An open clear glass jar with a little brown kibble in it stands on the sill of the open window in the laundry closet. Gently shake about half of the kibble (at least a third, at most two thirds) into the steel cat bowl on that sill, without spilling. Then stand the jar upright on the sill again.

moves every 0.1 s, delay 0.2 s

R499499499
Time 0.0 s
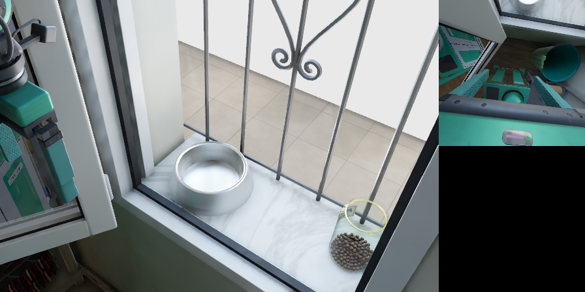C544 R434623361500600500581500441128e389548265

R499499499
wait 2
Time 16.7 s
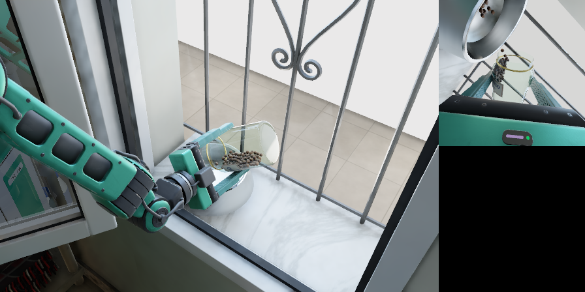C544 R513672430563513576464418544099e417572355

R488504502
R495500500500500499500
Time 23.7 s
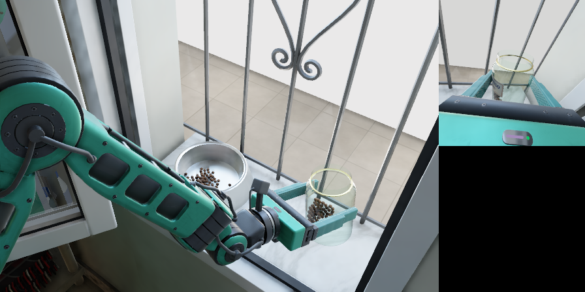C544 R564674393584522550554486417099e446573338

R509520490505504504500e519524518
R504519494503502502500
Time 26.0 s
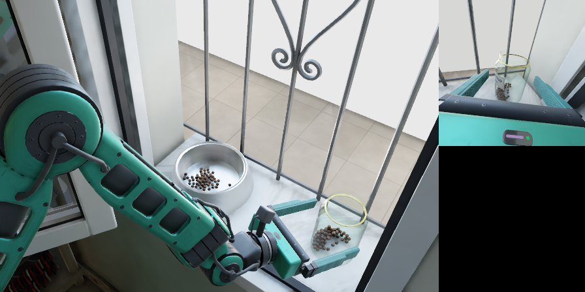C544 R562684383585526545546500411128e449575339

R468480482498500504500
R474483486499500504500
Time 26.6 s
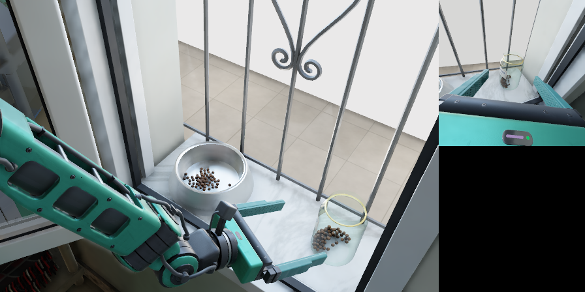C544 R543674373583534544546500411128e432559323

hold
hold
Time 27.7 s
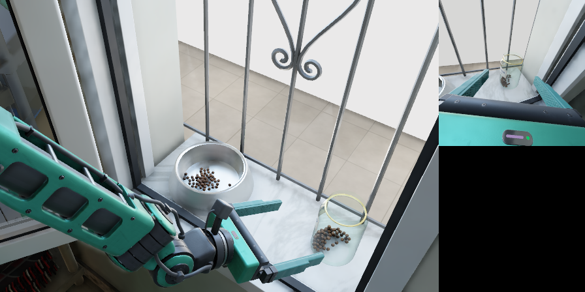C544 R542672372583535543546500411128e430558322

hold
hold
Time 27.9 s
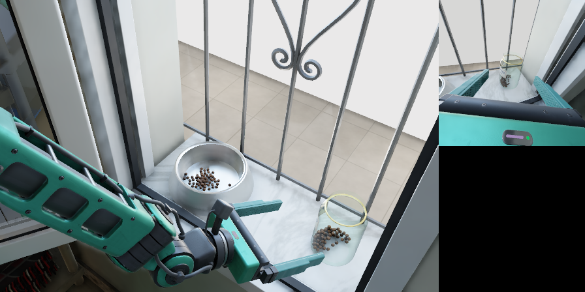C544 R542672372583534543546500411128e430558321

hold
hold
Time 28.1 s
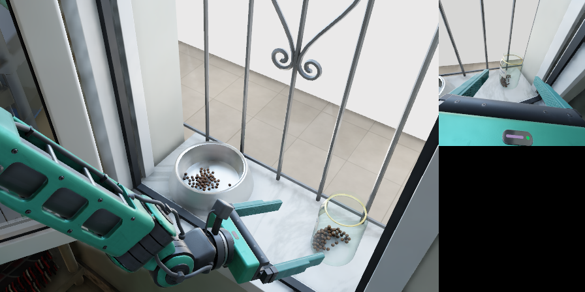C544 R542672372583534543546500411128e430558321

hold
hold
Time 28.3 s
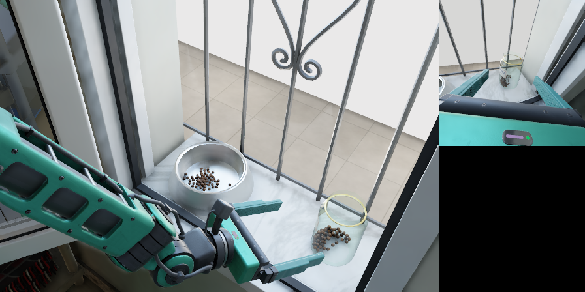C544 R542672372583534543546500411128e430558321

hold
hold
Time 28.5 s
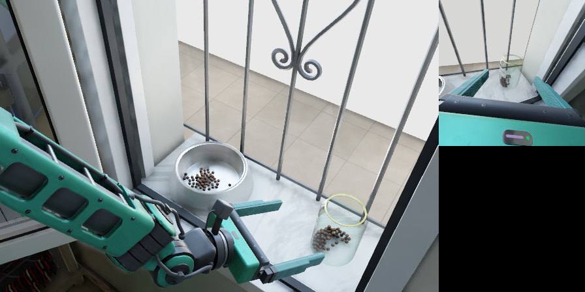C544 R542672372583534543546500411128e430558321

done
